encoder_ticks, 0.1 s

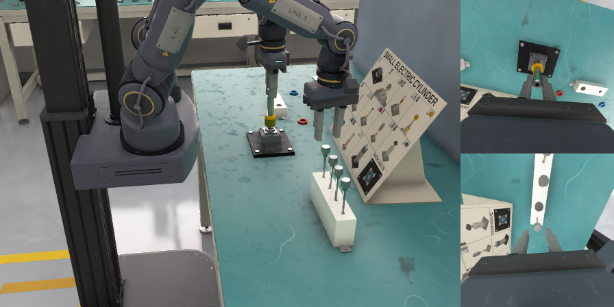R joints 16 23 11 97 -28 61 -93, 459 -304 184, 0 0 -100, -98 -20 0, 35. L joints 1 46 49 105 -52 70 -100, 390 3 167, 0 0 -100, -11 99 0, 19. Torso joints 529. Base. Camera 136 -1270 680, 9 87 -48, 99 -11 -1
2234,2310,2178,3155,1729,2742,987,35,2054,2573,2603,3239,1456,2839,911,19,529,0,0,2048

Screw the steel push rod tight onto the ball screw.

2234,2310,2178,3155,1729,2742,987,35,2052,2572,2599,3239,1458,2837,924,15,529,0,0,2048
